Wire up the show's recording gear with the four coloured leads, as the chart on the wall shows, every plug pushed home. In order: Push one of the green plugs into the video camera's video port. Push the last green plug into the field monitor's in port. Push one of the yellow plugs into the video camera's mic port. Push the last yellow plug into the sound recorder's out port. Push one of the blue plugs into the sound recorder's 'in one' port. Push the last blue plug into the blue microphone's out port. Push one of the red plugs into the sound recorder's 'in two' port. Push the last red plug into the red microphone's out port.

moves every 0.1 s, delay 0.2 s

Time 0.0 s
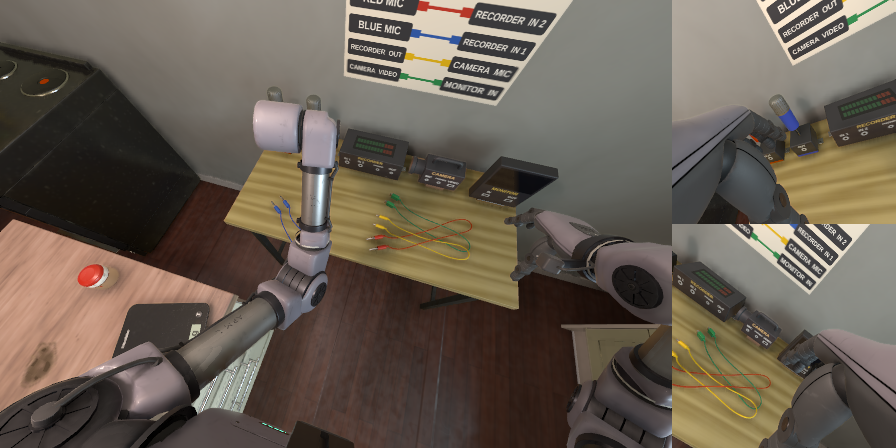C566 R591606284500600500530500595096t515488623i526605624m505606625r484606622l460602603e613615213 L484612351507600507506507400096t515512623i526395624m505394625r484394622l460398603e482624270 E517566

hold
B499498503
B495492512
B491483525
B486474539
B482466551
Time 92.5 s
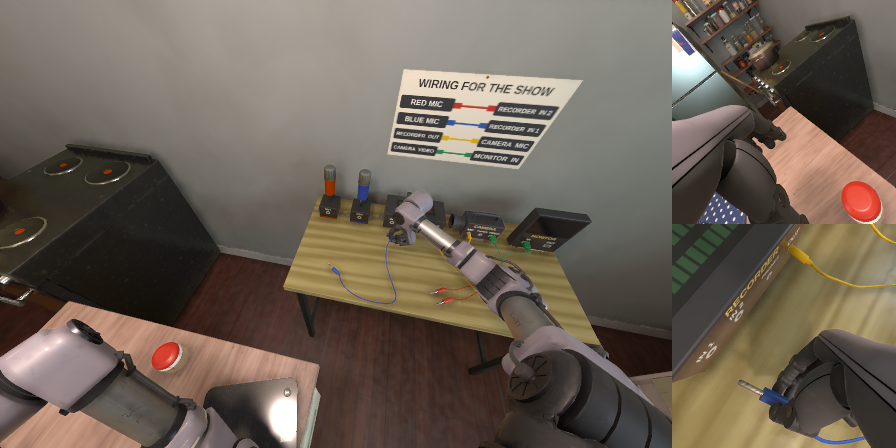C548 R556676390439577520575564483009t514535625i521559626m505560625r488543556l472540551e599622309 L389615269496600509592507460096t515512623i526395624m505394625r484394622l460398603e461628231 E454549

R484489492t504524491i499486495m500491496
R491495496t504525490m500490495
hold
Rt503520492i499487495m500492496
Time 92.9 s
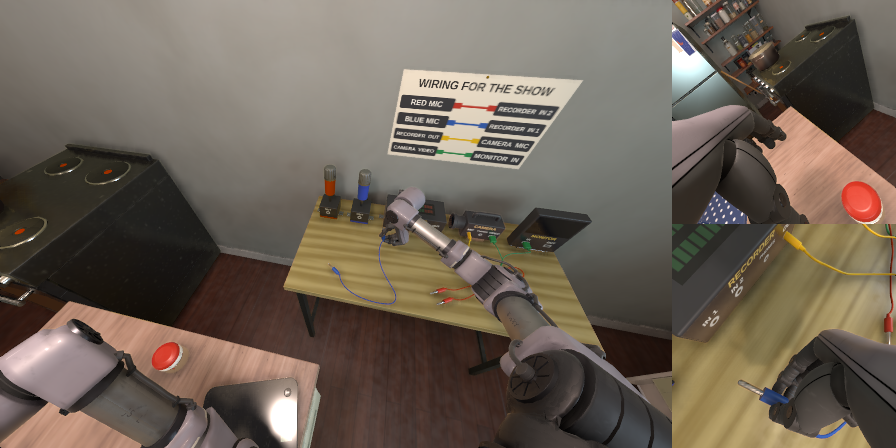C548 R548671386438577518575564483009t514535624i521559626m505560625r488543556l472540551e597623309 L389615269496600509592507460096t515512623i526395624m505394625r484394622l460398603e461628231 E454549

hold
B500499499
B504492489
B510481473
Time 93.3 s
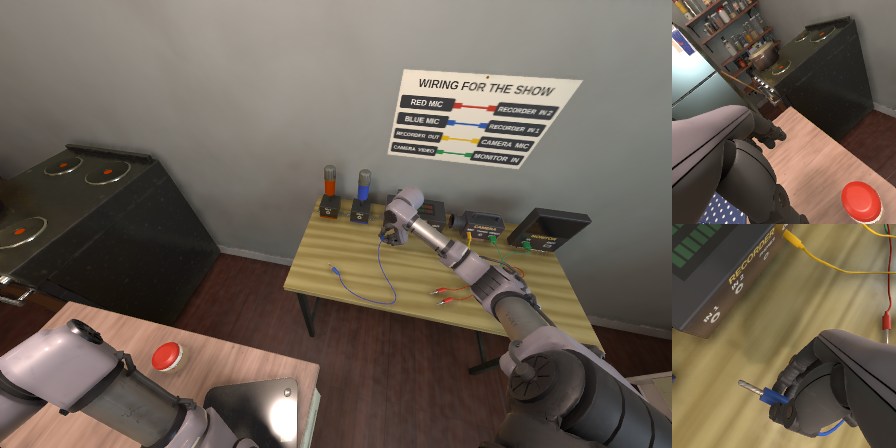C548 R548670386438577517575564483009t514535624i521559626m505560625r488543556l472540551e597623309 L389615270496600509592507460096t515512623i526395624m505394625r484394622l460398603e461628231 E454549

R502498503500500500500 B515472461
B515471461
B510481474
hold
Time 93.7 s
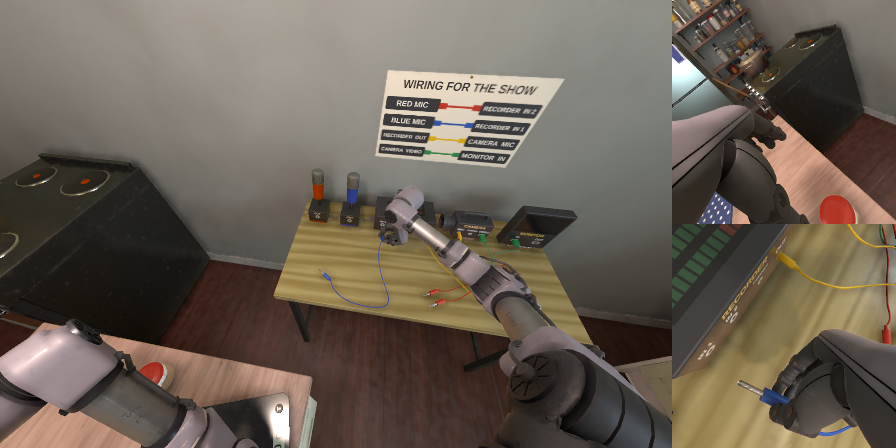C548 R550669392439577519574564481009t514535624i521559626m505560625r488543556l472540551e599622314 L388614280497600509590507458096t515512623i526395624m505394625r484394622l460398603e460627242 E454549

hold
hold
hold
hold
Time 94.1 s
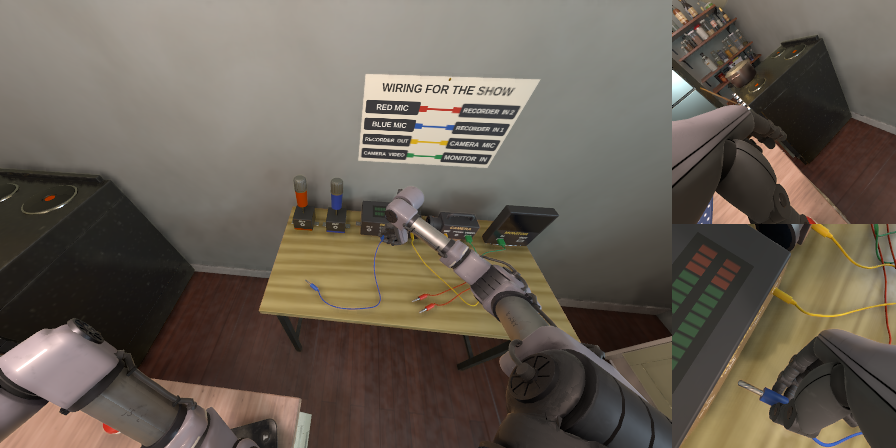C548 R547672384438577517575564483009t514535624i521559626m505560625r488543556l472540551e597624308 L389616267496600509592507461096t515512623i526395624m505394625r484394622l460398603e461629229 E454549

hold
R494504497
R487508494499500500500
R478515488498499501500
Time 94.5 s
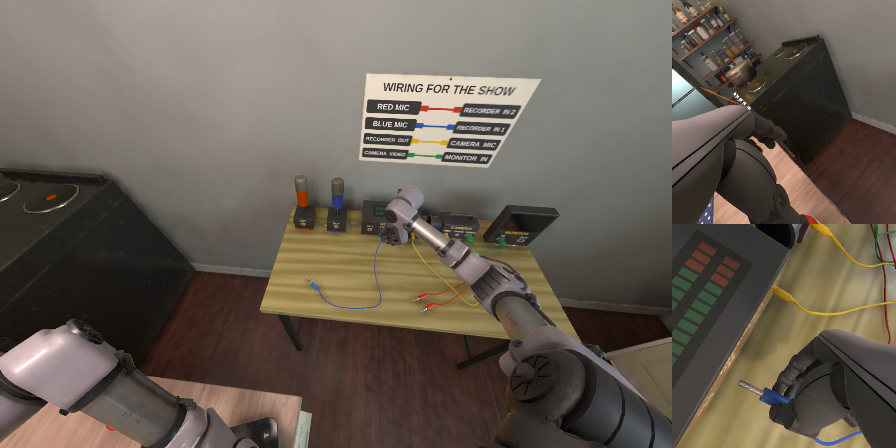C548 R548671385438577517575564483009t514535624i521559626m505560625r488543556l472540551e596625308 L389616268496600509592507460096t515512623i526395624m505394625r484394622l460398603e461629230 E454549

R474518486498499500500
R477516488498499500500
R484510493
R493505497
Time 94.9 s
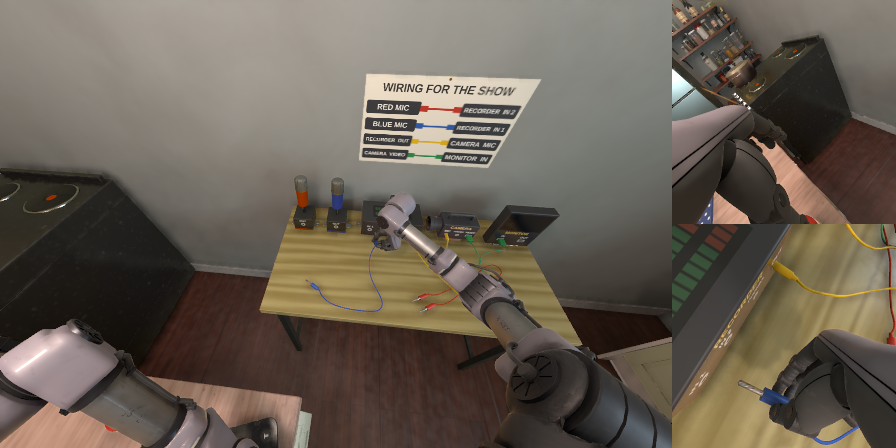C548 R539677380438577515575564482009t514535624i521559626m505560625r488543556l472540551e587632305 L389616268496600509592507460096t515512623i526395624m505394625r484394622l460398603e461629230 E454549

R498502498
hold
hold
R501501506
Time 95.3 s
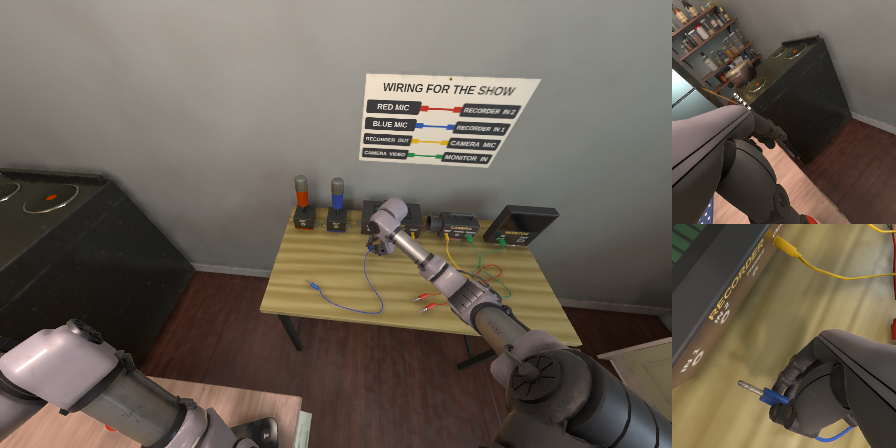C548 R536680379438577514575564482009t514535624i521559626m505560625r488543556l472540551e585634304 L389616268496600509592507460096t515512623i526395624m505394625r484394622l460398603e461629230 E454549

R501503512
R502506520500501500500
R502507523
R502506522t505522492i499487495m500491496
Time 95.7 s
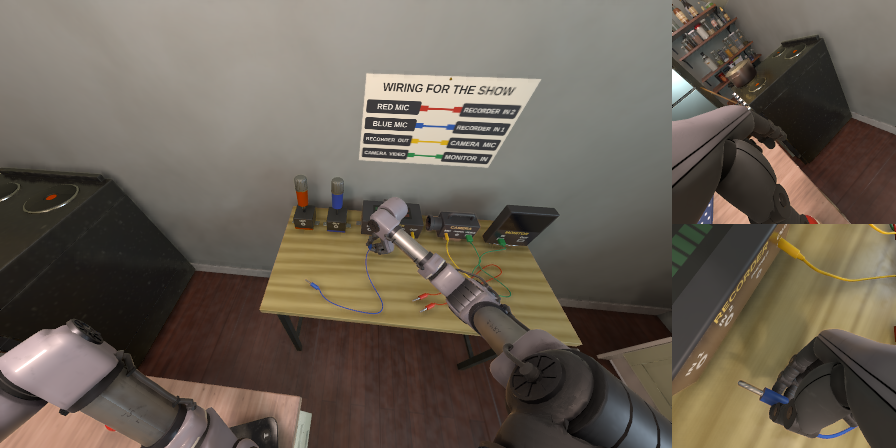C548 R536680382438577514575564482009t514535624i521559626m505560625r488543556l472540551e581633306 L389616268496600509592507460096t515512623i526395624m505394625r484394622l460398603e461629230 E454549

R502503517t505525490i499485494m500490495
R502501512t505527489i499484494m500489495
R501500509t504526490i499485494m500490496
R500500508t504521493i499487495m500492497
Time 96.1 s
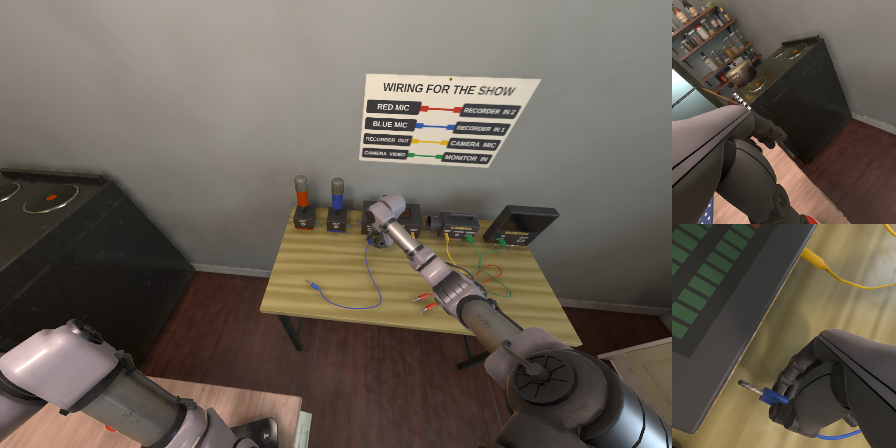C548 R537682390438577514575564481009t515535624i521559626m505560624r488543556l472540551e576632309 L389616268496600509592507460096t515512623i526395624m505394625r484394622l460398603e461629230 E454549

R500499508
R501499508
R501498508t504521492
R501499507
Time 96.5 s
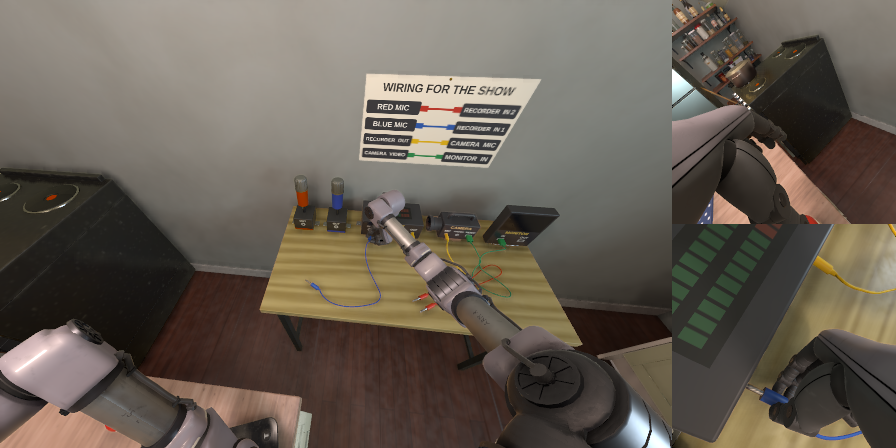C548 R537682393438577514575564481009t515535625i521559626m505560625r488543556l472540551e571630312 L389616268496600509592507460096t515512623i526395624m505394625r484394622l460398603e461629230 E454549

R501499506t504522492m500491496
R500499505t505525490i499485494m500490495
Rt505527488i499484493m500489494
Rt505529487i499483493m500488494
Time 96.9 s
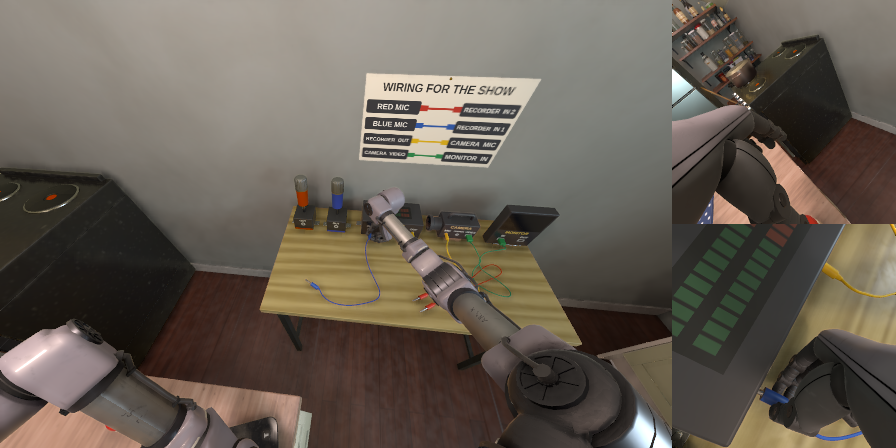C548 R538682396438577514575564481009t514535625i521559626m505560625r488543556l472540551e569629313 L389616268496600509592507460096t515512623i526395624m505394625r484394622l460398603e461629230 E454549

hold
Rt506533484i498480492m500485493
R500498503t509545472i498473487m500479488
R500498504t509547470i498472485m500477487
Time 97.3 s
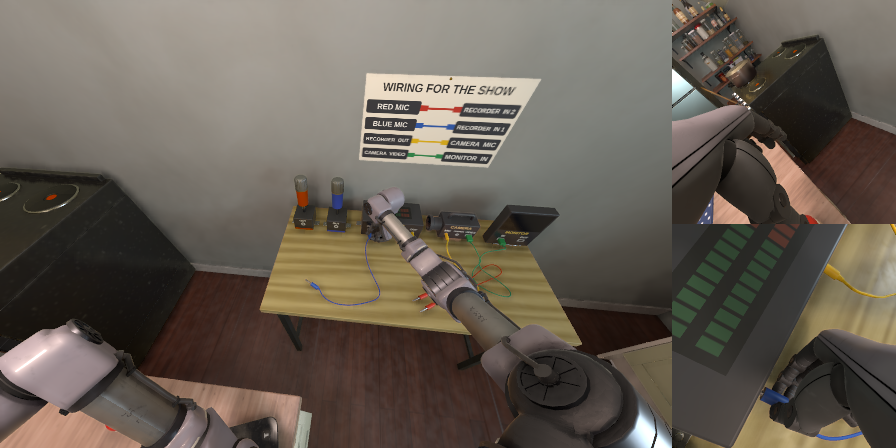C548 R537682396438577514575564481008t514536624i521559626m505560625r488543556l472540551e569629313 L389616268496600509592507460096t515512623i526395624m505394625r484394622l460398603e461629230 E454549

R500497507i498470485
R500497509m500476486
R500496511
R500495512
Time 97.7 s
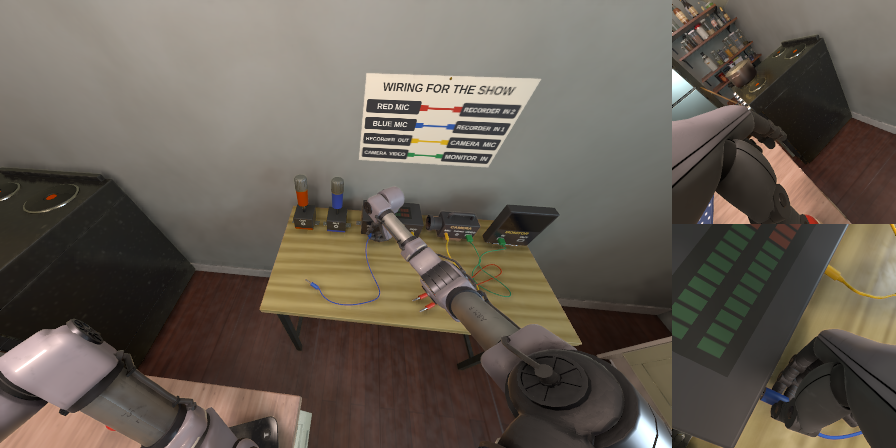C548 R538682396438577514575564481007t513537624i521559626m505560625r488543556l472540551e568628314 L389616268496600509592507460096t515512623i526395624m505394625r484394622l460398603e461629230 E454549

R501494513
R501494513
R501495512
R501495512
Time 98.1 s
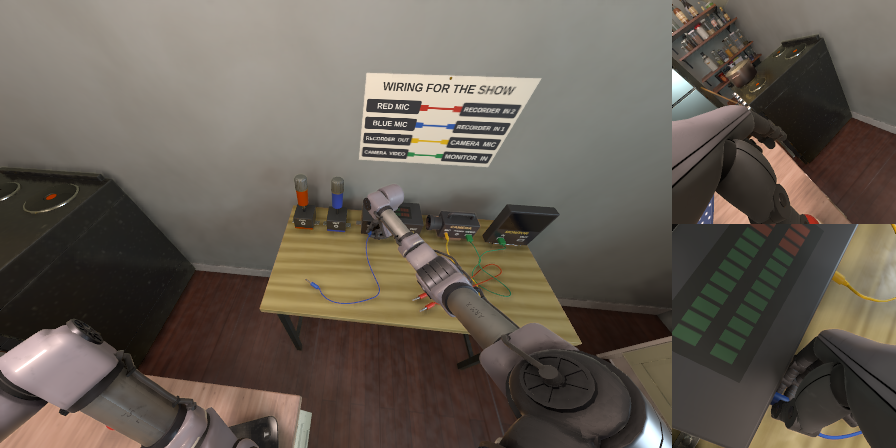C549 R538683394438577513575563480007t513537624i521559626m505560625r488543556l472540551e564626312 L389617263496600509592507461096t515512623i526395624m505394625r484394622l460398603e461629225 E454549

Rt511547469i498471485m500476486
hold
hold
R501494510
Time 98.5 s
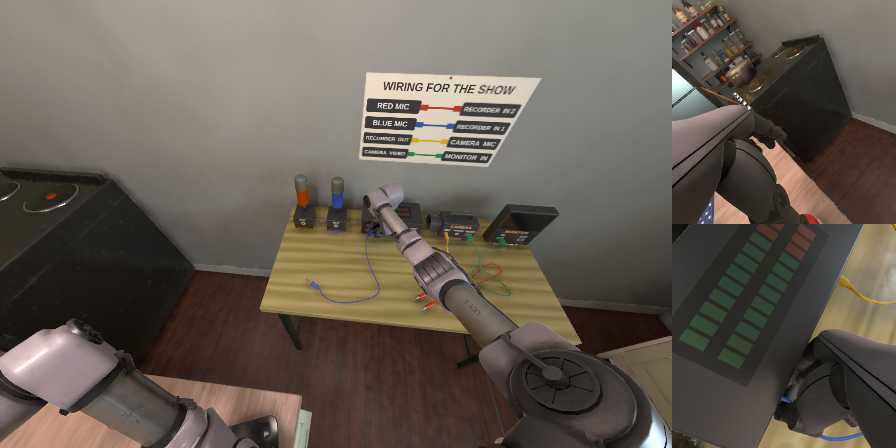C549 R538683396438577513575563480007t509538623i521558626m505560625r488543556l472540551e563625313 L389617263496600509592507461096t515512623i526395624m505394625r484394622l460398603e461629225 E454549

R501494511
R500494511
Rt512532479i498480490m500480489
R493499504t508521487i499487493m500483491l500500501
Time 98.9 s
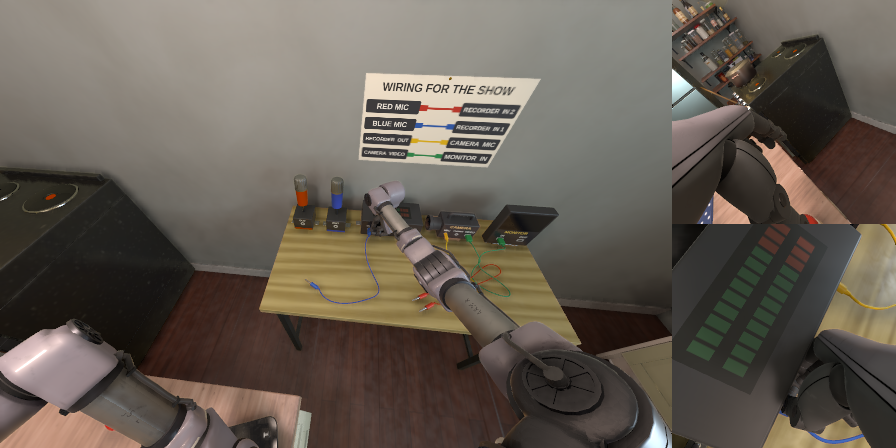C548 R540681401438578514575563480000t511553618i521550623m505558624r488543556l472540551e563623318 L389617268497600509592507460096t515512623i526395624m505394625r484394622l460398603e461629230 E454549

R493501500501499501500t507517490i499490495m500486493r500500501
R493501499t507513493i499492496m500488494r500499501l500500501
Rt506509496i500494497m500491495r500499502l500499502
Rt505504499i500497499m500493497r500499502
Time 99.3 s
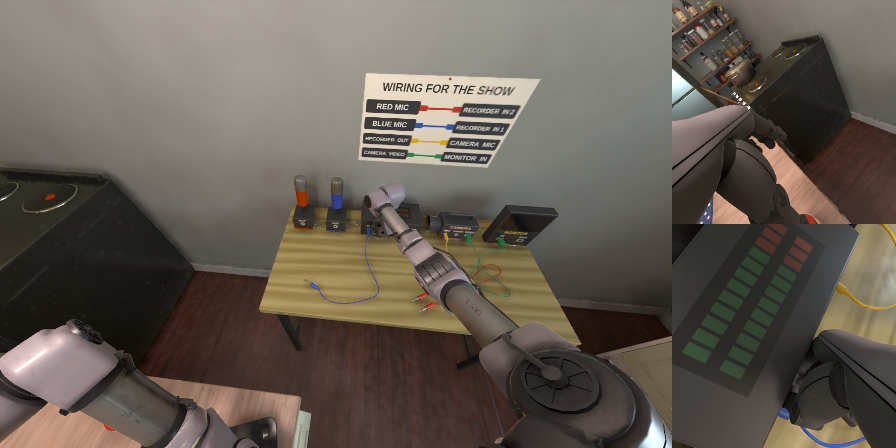C548 R540681401439578515575563480000t511552618i521549623m505558624r488543557l472540551e564625317 L389616268497600509592507460096t515512623i526395624m505394625r484394622l460398603e461629230 E454549

R498500500500500500500t505499501i500499500m500496498r500499503l500499502
Rt504494502i500502501m500499500l500499502
Rt503492502i500503501m500499500r500499503l500499502
Rt503494502i500501501m500498500l500500502
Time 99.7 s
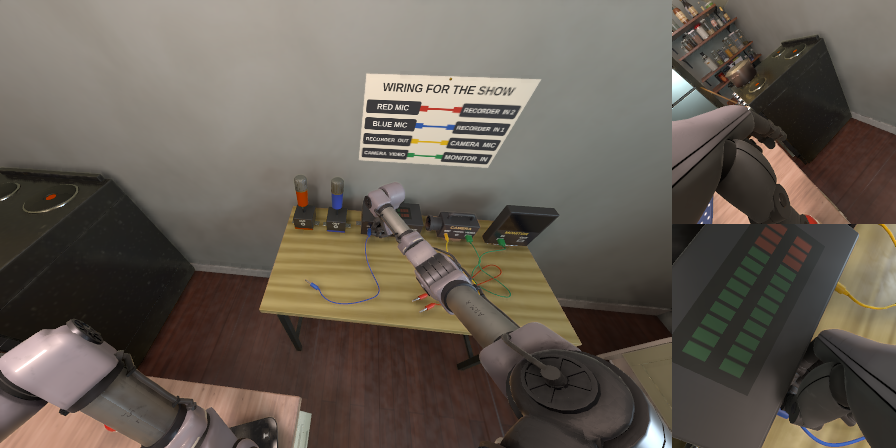C548 R540681401440578515576562480000t512550619i521551624m505559625r488541560l473539554e565625317 L389616268496600509592507460096t515512623i526395624m505394625r484394622l460398603e461629230 E454549

Rt503496502m500497499
R498499500r500500501l500500501
R500497499t503491503i501506501m500501499r500500502l500499501
R503493497t503482504i501513501m500506500r500500503l500499503
R508486493500498499500t503478504i501516501m500509501r500499504
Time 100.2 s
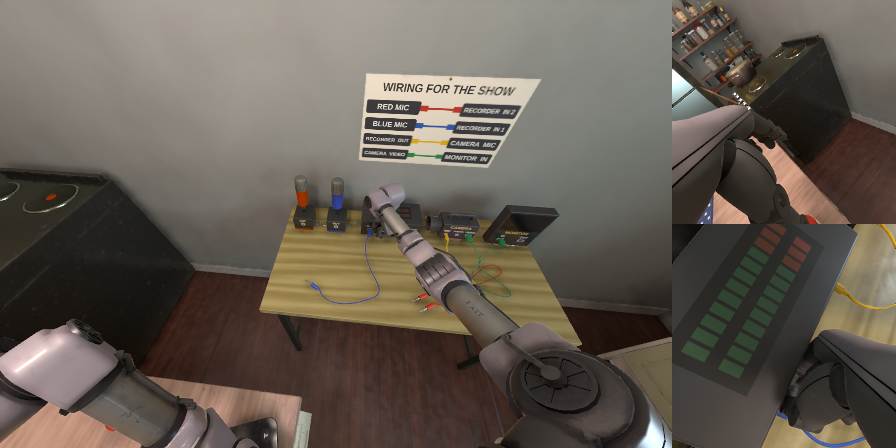C548 R540681401439578515576562480000t512549619i521551624m505558625r489541562l473538556e565625317 L389616268496600509592507460096t515512623i526395624m505394625r484394622l460398603e461629230 E454549

R510480488501496498500t501486503i501510500l500500502
R507477484502492496500r500500501l500500501
R501479479503488493500
R494487475504486492500
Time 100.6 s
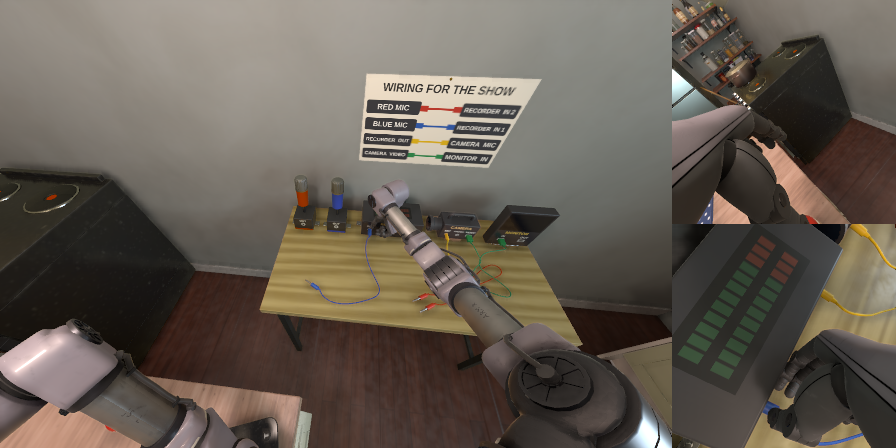C548 R543675397440579514578561484024t515527624i522567625m505567625r489540566l473538559e575627314 L389616268497600509592507460096t515512623i526395624m505394625r484394622l460398603e461629230 E454549

R488495471504485491500
R485502469504485491500
R483503468504484490500
R483505468504484490500
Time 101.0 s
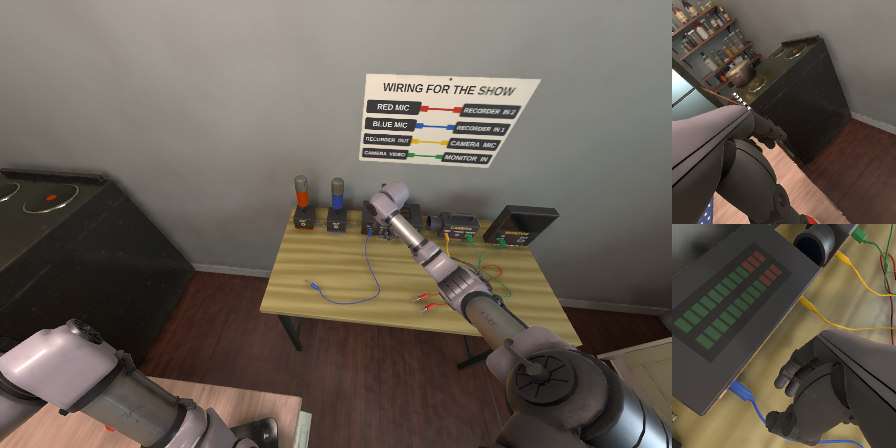C548 R541670386449585507586551503025t515527625i522567625m505567626r489540566l473538559e579633307 L389616268496600509592507460096t515512623i526395624m505394625r484394622l460398603e461629230 E454549

R483505468504484491500
R483505468504485491500
R483505468504485490500
R482505468504485490500
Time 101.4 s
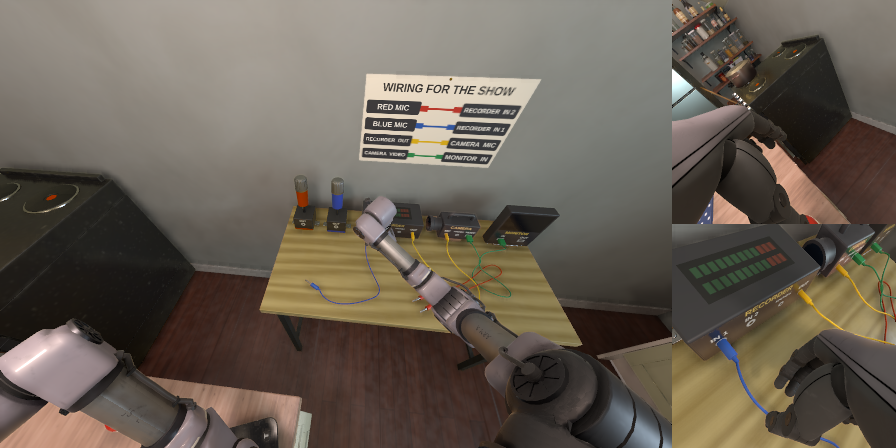C548 R534672373460592502589538526025t515527625i522567625m505567626r489540566l473538559e573642297 L389616268496600509592507460096t515512623i526395624m505394625r484394622l460398603e461629230 E454549

R483505468504485490500
R484505467504485490500
R483505467504485490500
R483505468504485491500
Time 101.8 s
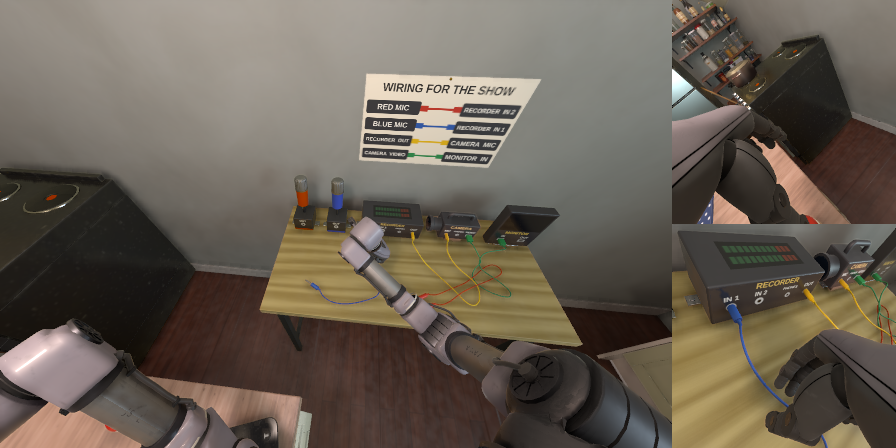C548 R528674359473596501585523547025t515527625i522567625m505567626r489540566l473538559e563651282 L389616268496600509592507460096t515512623i526395624m505394625r484394622l460398603e461629230 E454549

R483505468504485491500
R484505468504485490500
R486504472504487491500
R489503479503490494500
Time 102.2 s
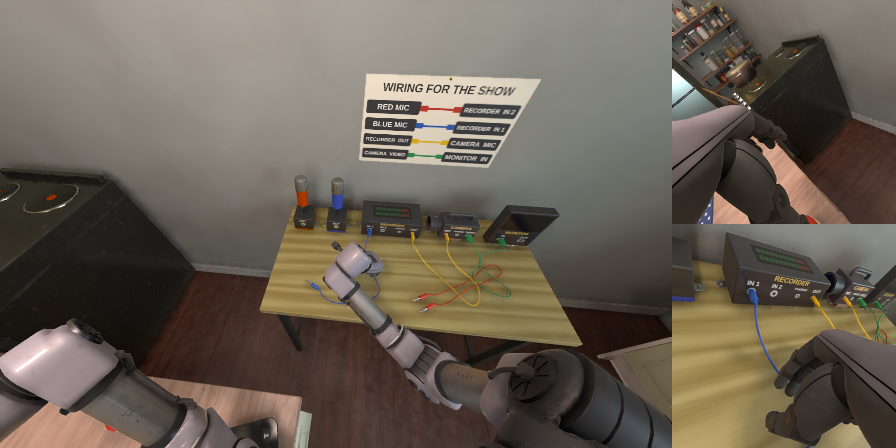C548 R521676346486599502575509566025t515527625i522567625m505567626r489540566l473538559e552656264 L389616268496600509592507460096t515512623i526395624m505394625r484394622l460398603e461629230 E454549

R494503488502494496500
R498501495
R499500498500499500500
R500500500
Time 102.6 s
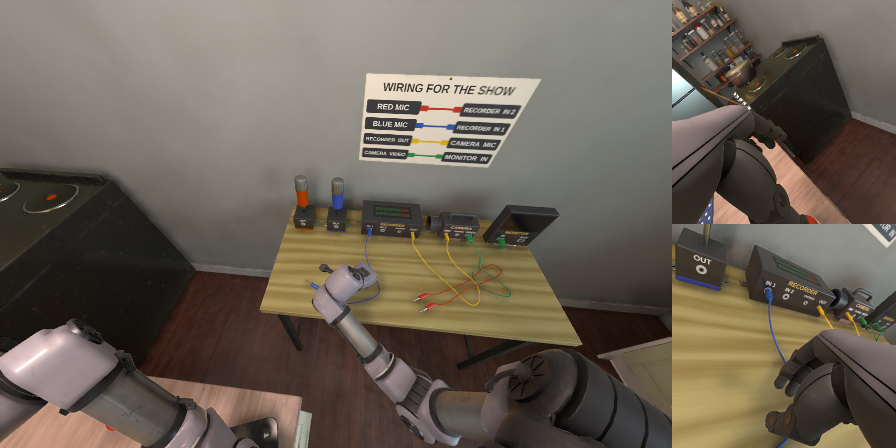C548 R518677339495600505566500575025t515527625i522567625m505567626r489540566l473538559e548656254 L389616268496600509592507460096t515512623i526395624m505394625r484394622l460398603e461629230 E454549

hold
B502501502
B509507514
B519516530
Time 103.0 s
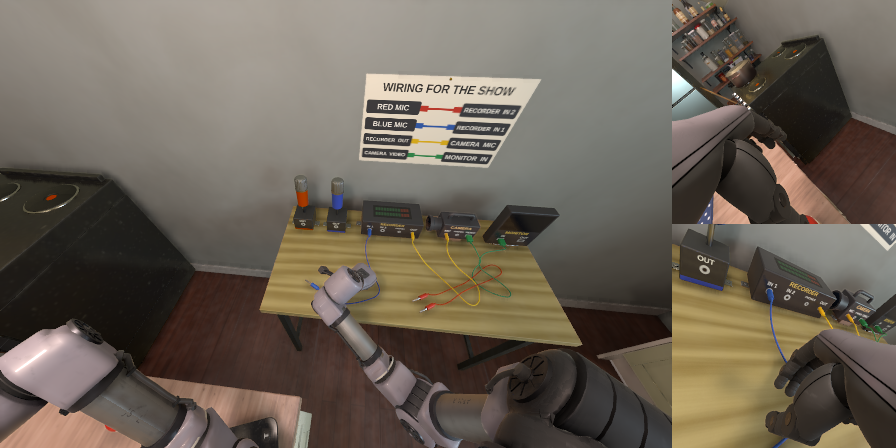C548 R518677338494600505566500575025t515527625i522567625m505567626r489540566l473538559e548656254 L389616268496600509592507460096t515512623i526395624m505394625r484394622l460398603e461629230 E454549

B525521541
B524520538
B514511522
hold
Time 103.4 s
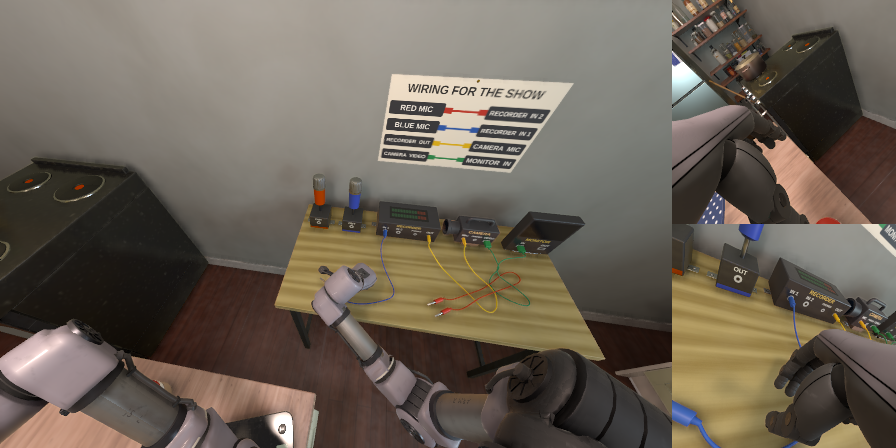C549 R506675337494600504563501577025t515527625i522567625m505567626r489540566l473538559e537654255 L380614263496600509593507464096t515512623i526395624m505394625r484394622l460398603e451627227 E454549

hold
hold
hold
hold
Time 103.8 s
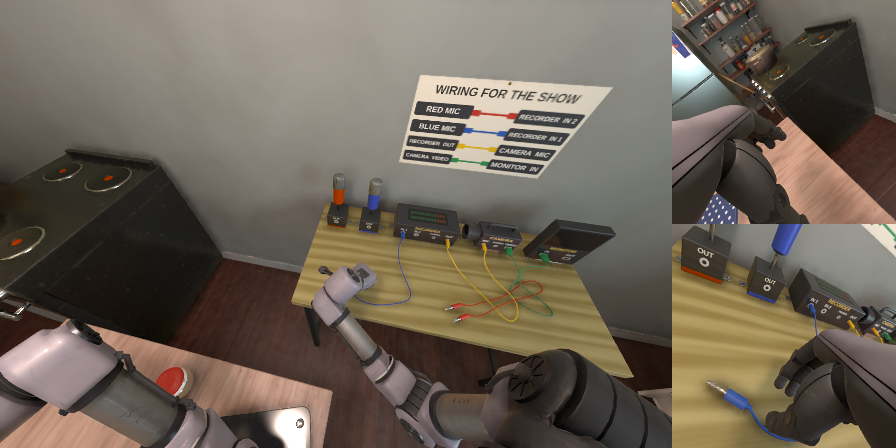C549 R515678337494600505566500575025t515527625i522567625m505567626r489540566l473538559e546658253 L387618267497600509592507460096t515512623i526395624m505394625r484394622l460398603e459630229 E454549

hold
R496503503
R492507507
R487513511
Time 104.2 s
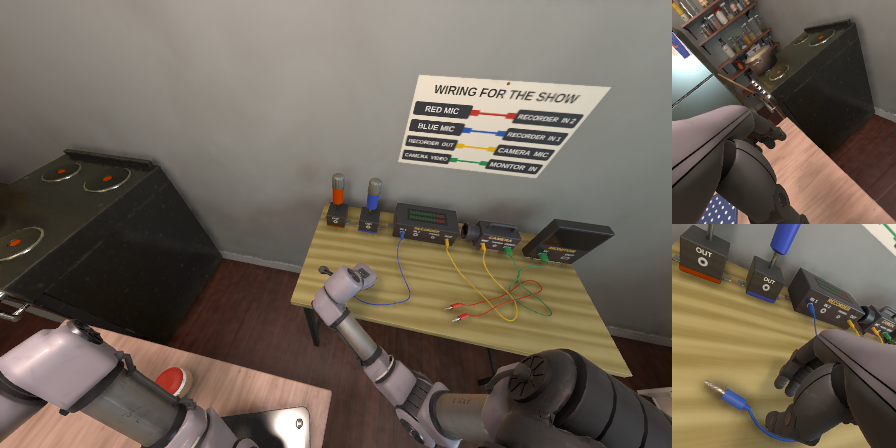C549 R517679339494600505565500576025t515527625i522567625m505567626r489540566l473538559e548658255 L389618268496600509592507461096t515512623i526395624m505394625r484394622l460398603e462630230 E454549

R485517513500501499500
R487519510
R492518506
R498518502
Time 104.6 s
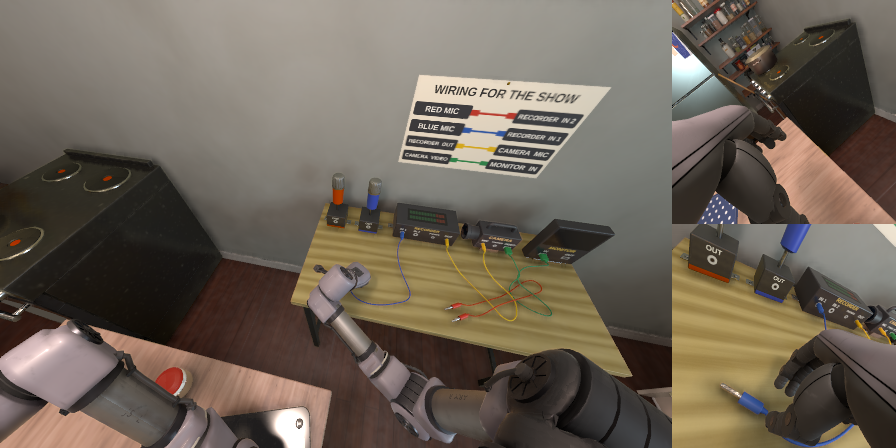C549 R512685343495600504566500575025t515527625i522567625m505567626r489540566l473538559e544657259 L389618268496600509592507461096t515512623i526395624m505394625r484394622l460398603e462630230 E454549

R500516501
R500511500
R500507500
hold
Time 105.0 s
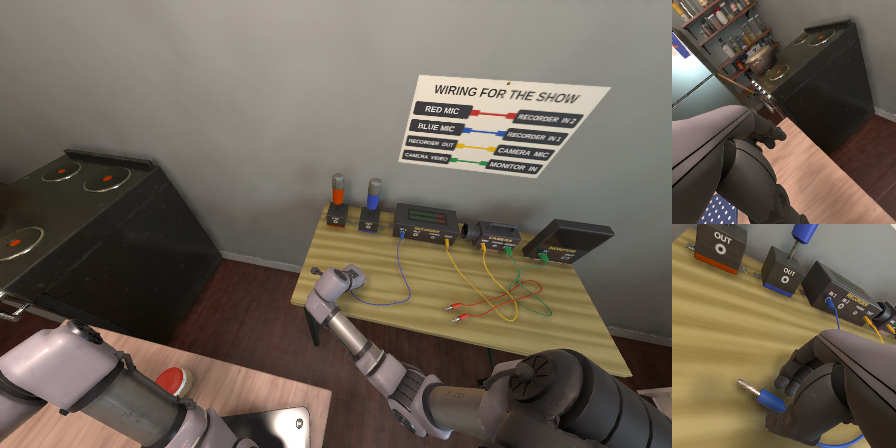C549 R511692344495600504566500575025t515527625i522567625m505567625r489540566l473538559e545657258 L389618268496600509592507461096t515512623i526395624m505394625r484394622l460398603e462630230 E454549

hold
Rt500503499i500499500m500499500
Rt500506499i500496500m500496500
Rt500506500
Ri500496500
Rt501503500i500496500m500496501
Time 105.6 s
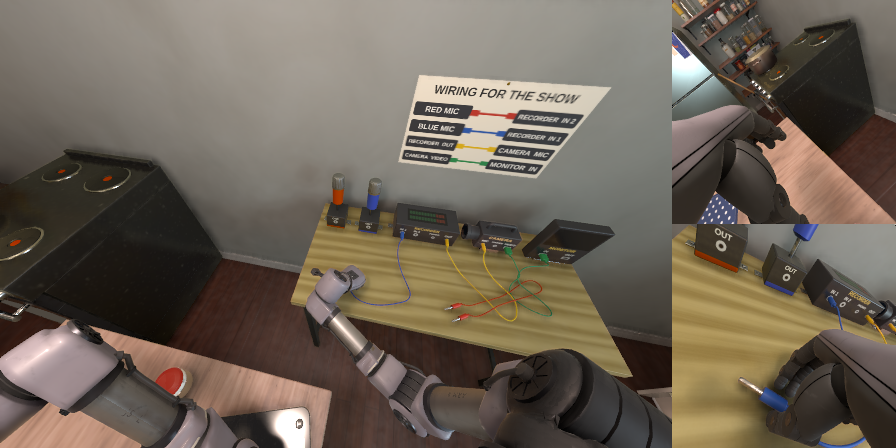C549 R511692344495600505566500575020t515530624i522565625m505565625r489540566l473538559e545657258 L389618268496600509592507461096t515512623i526395624m505394625r484394622l460398603e462630230 E454549

Rt501504500i500496500m500496501
Rt501505500i500496500m500496500
Rt500499500i500495500m500495500
Rt500505498i500498499m500498499
